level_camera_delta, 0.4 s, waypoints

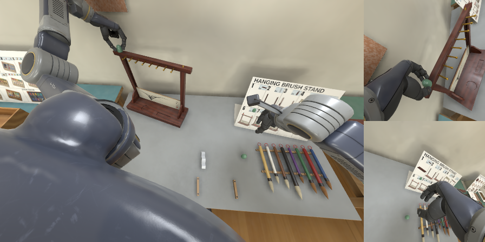R 293 395 227, -1 100 -1, 55 1 83, 28, tips 15 25 125, 24 68 126, 6 68 126, -10 40 66, -22 39 60. L -309 305 622, 0 100 1, -84 0 -55, 21, tips 16 -28 124, 24 -64 125, 6 -64 125, -10 -40 57, -21 -40 52. Base. Head 34 57. Camera 675, 0 84 54, 100 0 0

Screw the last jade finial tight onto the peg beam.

R500500499500500500500t500500500i500500500m500500500r500500500l500500500 L499500500500500501507t500503500i500497500m500497500r500500502l500500501 B500500500
